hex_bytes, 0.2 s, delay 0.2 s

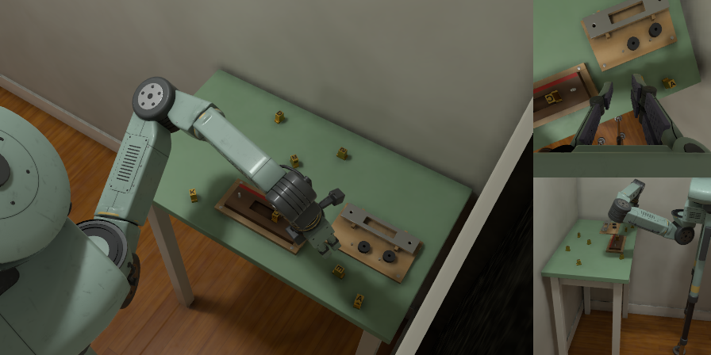R 103 1093 582, 30 94 14, 56 -6 -82, 30. Base. Camera 1195, -1 83 56, 100 2 0

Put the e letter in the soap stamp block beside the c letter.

7A08868C4892845771C0F800800800
